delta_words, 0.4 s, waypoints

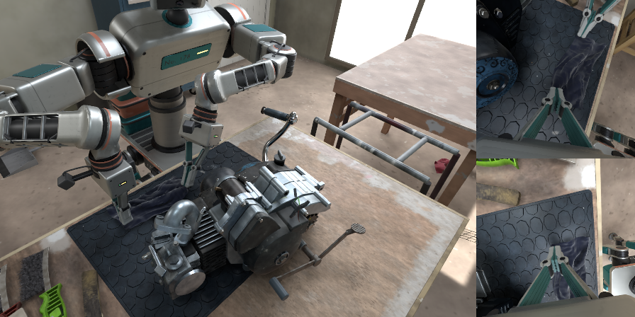R -262 611 498, 1 100 0, -72 1 70, 0. L -123 608 629, -25 89 -39, -84 0 55, 1. Camera 654, 2 64 77, 100 -3 0

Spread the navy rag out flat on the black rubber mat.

R right 0 open 24 L right 0 close 1
